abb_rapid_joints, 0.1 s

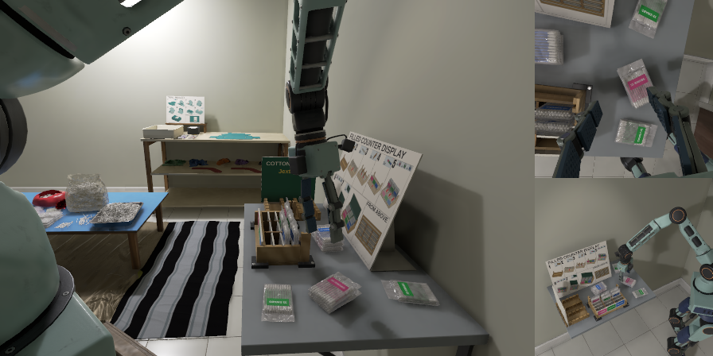R joints 35 48 49 101 -58 60 -115, 537 -59 136, 2 -22 -97, -40 -90 20, 72. Torso joints 405. Base. Camera 43 -283 400, 76 58 -28, 61 -79 3
MoveAbsJ [35.1,48.4,49.4,101.2,-58.4,59.9,-115.0], vmax, fine, tool0;
g_MoveTo 71.6;
Set_torso [405.1];
Set_base [0.0,0.0,0.0];

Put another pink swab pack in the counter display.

MoveAbsJ [41.8,60.7,51.7,86.7,-50.7,68.7,-138.1], vmax, fine, tool0;
Set_torso [404.1];
Set_base [0.1,0.2,0.0];
